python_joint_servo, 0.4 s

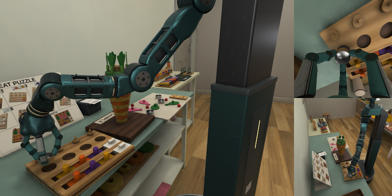R joints -74 37 61 -20 -63 -149, 267 527 835, 0 0 -100, -70 -72 0, 37, tips 0 -28 152, 23 13 152, -23 13 152. Torso joints 682. Base. Camera -342 604 1185, 72 -62 -30, -66 -75 -3
arm.servo_j([-1.288, 0.643, 1.068, -0.342, -1.101, -2.595])
arm.gripper.move(0.037)
arm.move_thumb(0.000, -0.028, 0.152)
arm.move_index(0.023, 0.013, 0.152)
arm.move_middle(-0.023, 0.013, 0.152)
torso.move(0.682)
base.move(0.000, 0.000, 0.000)

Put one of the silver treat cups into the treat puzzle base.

arm.servo_j([-1.294, 0.531, 1.162, -0.381, -0.981, -2.537])
arm.gripper.move(0.023)
arm.move_thumb(0.000, -0.016, 0.147)
arm.move_index(0.007, 0.004, 0.145)
arm.move_middle(-0.007, 0.004, 0.144)
